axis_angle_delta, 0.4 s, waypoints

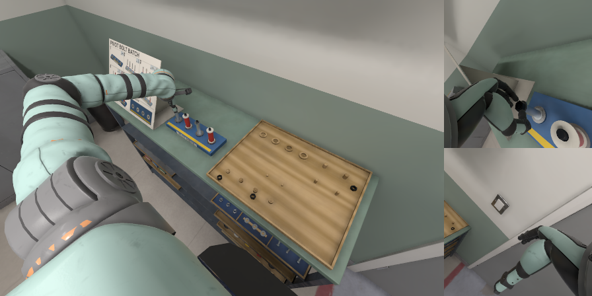R 405 -350 508, 0 0 -100, 100 0 0, 81, tips 13 -10 103, 18 89 104, 3 90 105. L 429 639 89, 0 -1 -100, -45 -89 1, 13, tips 14 -21 90, 14 -57 91, 5 -37 62. Base. Head 40 47. Camera 97 52 582, 45 44 -77, 64 -76 -6

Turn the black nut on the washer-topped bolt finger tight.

right position: 0.1 0.0 0.0
left position: 0.0 -0.1 0.1; rotation: 0.01 0.01 1.00 43.6; thumb: 0.0 0.0 0.0; middle: 0.0 0.0 0.0
base: 0.0 0.0 0.0
